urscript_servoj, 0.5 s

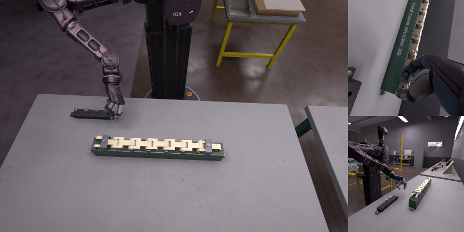R joints 57 91 -94 126 -7 -47 39, 419 -400 96, 40 -64 -65, 84 54 -1, 25, tips 13 21 104, 20 58 105, 5 58 106, -8 34 55, -18 33 50. Torso joints 716. Base. Camera 866 -295 739, -49 18 -86, 30 95 3
servoj([0.9952, 1.5876, -1.6460, 2.2035, -0.1155, -0.8128, 0.6836])
rq_move(176)
set_thumb([0.013, 0.021, 0.104])
set_index([0.020, 0.058, 0.105])
set_middle([0.005, 0.058, 0.106])
set_ring([-0.008, 0.034, 0.055])
set_little([-0.018, 0.033, 0.050])
set_torso([0.716])
set_base([0.000, 0.000, 0.0000])

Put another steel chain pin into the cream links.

servoj([1.1470, 1.7800, -1.6481, 2.0923, 0.6694, -0.6165, 0.7789])
rq_move(175)
set_middle([0.005, 0.059, 0.105])
set_torso([0.719])
